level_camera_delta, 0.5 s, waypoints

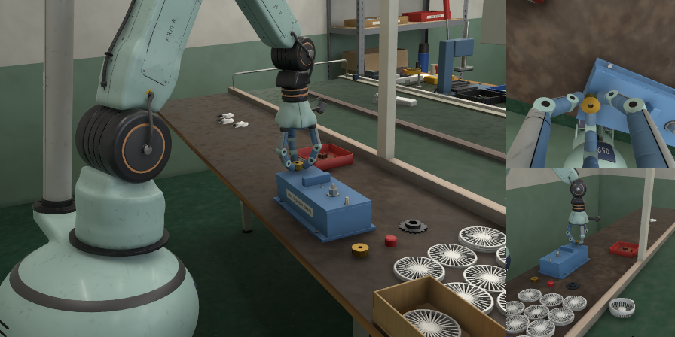R 78 379 1105, 0 100 0, 20 0 -98, 23, tips 0 -19 147, 17 9 146, -17 10 146. Camera 466, -2 33 94, 100 7 0

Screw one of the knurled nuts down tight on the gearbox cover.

R499500500499512500511t500494500i504503500m495503500
